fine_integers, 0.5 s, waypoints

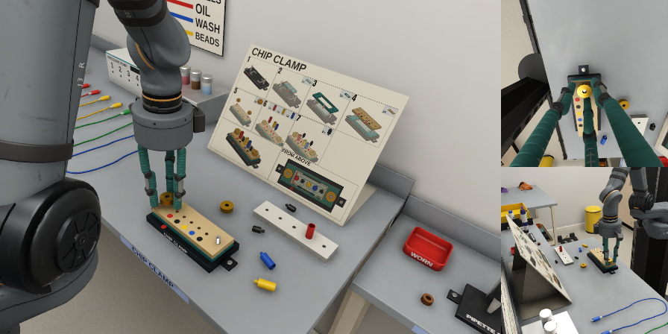R 324 -330 54, 0 0 -100, 90 -43 -1, 37. Base. Camera -195 -233 502, 72 -39 -57, -40 -91 10
32427,-33049,5445,-26543,-16703,16,3741,0,0,0

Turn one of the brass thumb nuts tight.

32449,-33054,5454,-12526,-28756,-86,3744,-1,-1,0
